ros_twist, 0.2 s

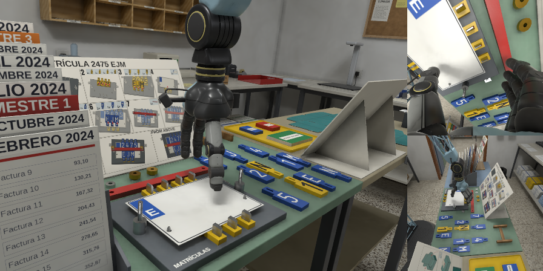R 654 166 79, 0 -4 -100, 96 -28 1, 143, tips 0 -91 176, 30 74 178, 0 75 178, -30 78 178. Base. Camera 97 511 335, 82 -49 -29, -49 -87 9

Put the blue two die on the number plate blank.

twist: {linear: {x: 0.096, y: -0.222, z: -0.003}, angular: {x: 0.04, y: -0.01, z: -1.45}}
gripper: {position: 0.125}
thumb: {thumb_x: 0.000, thumb_y: 0.034, thumb_z: 0.000}
index: {index_x: 0.000, index_y: -0.036, index_z: 0.000}
middle: {middle_x: 0.000, middle_y: -0.036, middle_z: 0.000}
ring: {ring_x: 0.000, ring_y: -0.038, ring_z: 0.001}
cmd_vel: {linear: {x: 0.000, y: 0.000}, angular: {z: 0.00}}
